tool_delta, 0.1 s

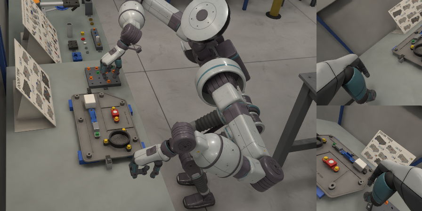R -131 1209 1662, -1 100 -1, -89 -1 -45, 13, tips 22 35 153, 23 82 155, 9 54 93. L 61 1154 970, -1 100 1, 99 1 12, 29, tips 22 -24 153, 22 -93 155, 9 -54 92. Base. Camera 1348, 6 64 77, 100 -10 0

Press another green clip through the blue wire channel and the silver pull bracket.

R452470500501499498501t500500500i500500500m500500500 L500500500500500500500t500500500i500500499m500500500 B500500500
